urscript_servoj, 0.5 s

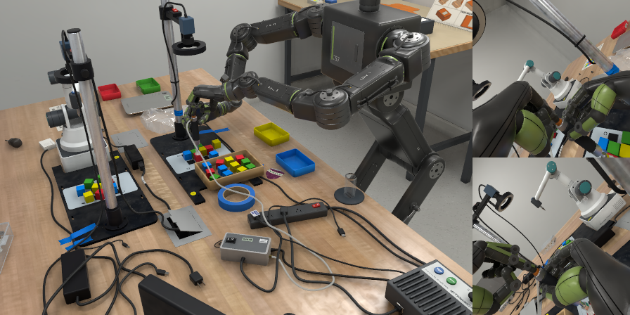R joints 68 51 -108 97 118 45 48, 586 -156 144, 52 86 -1, 86 -52 4, 18, tips 15 28 125, 21 61 125, 4 60 125, -12 59 121, -28 57 109. L joints 75 12 -87 87 18 -40 53, 586 -145 181, 49 -26 -83, -54 65 -53, 0, tips 21 -44 80, 18 -48 125, 6 -44 74, -10 -40 66, -22 -39 60. Torso joints 428. Base. Camera 1064 1195 846, -36 -78 -51, -89 44 -5
servoj([1.1811, 0.8928, -1.8822, 1.6923, 2.0614, 0.7847, 0.8370]) # right
rq_move(208) # right
set_thumb([0.015, 0.028, 0.125]) # right
set_index([0.021, 0.061, 0.125]) # right
set_middle([0.004, 0.060, 0.125]) # right
set_ring([-0.012, 0.059, 0.121]) # right
set_little([-0.028, 0.057, 0.109]) # right
servoj([1.3142, 0.2034, -1.5107, 1.5161, 0.3086, -0.6922, 0.9266]) # left
rq_move(255) # left
set_thumb([0.021, -0.044, 0.080]) # left
set_index([0.018, -0.048, 0.125]) # left
set_middle([0.006, -0.044, 0.074]) # left
set_ring([-0.010, -0.040, 0.066]) # left
set_little([-0.022, -0.039, 0.060]) # left
set_torso([0.428])
set_base([0.000, 0.000, 0.0000])

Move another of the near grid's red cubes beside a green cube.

servoj([1.2043, 0.9001, -1.8926, 1.7090, 2.0814, 0.7821, 0.8263]) # right
rq_move(247) # right
set_thumb([0.014, 0.042, 0.121]) # right
set_index([0.021, 0.056, 0.124]) # right
set_middle([0.004, 0.054, 0.123]) # right
set_ring([-0.012, 0.056, 0.121]) # right
set_little([-0.028, 0.058, 0.109]) # right
servoj([1.3210, 0.2028, -1.5086, 1.5166, 0.3194, -0.6954, 0.9211]) # left
set_thumb([0.022, -0.044, 0.081]) # left
set_index([0.017, -0.048, 0.125]) # left
set_little([-0.022, -0.038, 0.060]) # left
set_base([0.000, 0.000, -0.0001])
